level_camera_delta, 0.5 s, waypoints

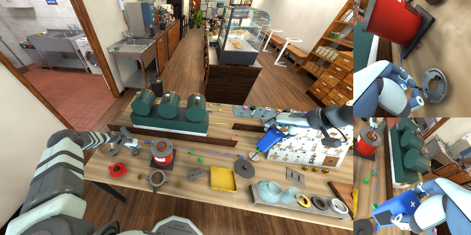R 368 364 274, 1 100 0, -58 0 82, 35, tips 20 12 104, 19 61 105, 5 58 104, -8 32 49. L -283 737 437, 0 98 19, -99 2 -10, 0, tips 14 -30 90, 16 -46 92, 6 -37 59, -9 -34 53. Base. Head 10 45. Camera 1565, 0 71 71, 100 0 0

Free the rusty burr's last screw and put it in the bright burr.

R500499500500500500485t499531491i499483495m500487495r500500500 L500504500496500503500t500498499i500502499m500500500r500500501 B500500500
